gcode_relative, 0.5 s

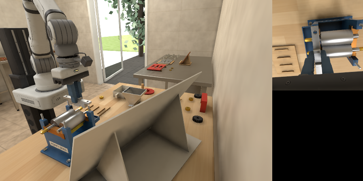R 540 -219 1017, 0 1 -100, -3 -100 -1, 13. Base. Camera 935 -554 1245, -39 83 -39, 91 41 -2

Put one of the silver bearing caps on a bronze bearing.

G91 G1 X0.3 Y0.3 Z-19.7 A-0.6 B-0.4 C0.0 S0.0
